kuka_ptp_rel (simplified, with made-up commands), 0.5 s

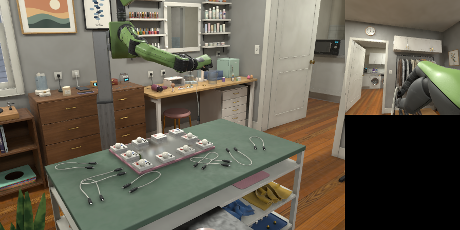R joints -12 79 50 66 108, 452 -585 1216, 53 62 -58, 79 -10 61, 1, tips 15 36 124, 16 58 125, 6 44 66, -10 42 58. Torso joints 861. Base. Camera -98 -2019 1415, 23 93 -29, 97 -24 -2

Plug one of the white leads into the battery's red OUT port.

GRIP(0.0)
